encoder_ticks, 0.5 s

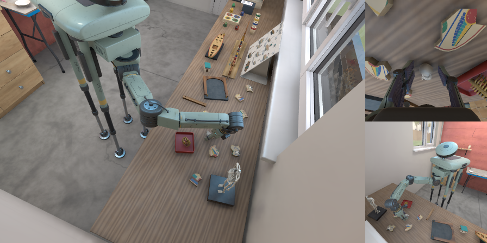R joints 28 99 -94 74 116 -99 59, 757 119 784, -31 7 -95, -20 -98 -1, 57. Torso joints 545. Base. Camera 955 -462 1682, -34 48 -81, 73 68 10
2361,3174,981,2887,3366,927,2715,57,545,0,0,2048

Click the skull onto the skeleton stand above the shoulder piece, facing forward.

2361,3174,982,2887,3366,927,2715,24,545,0,0,2048
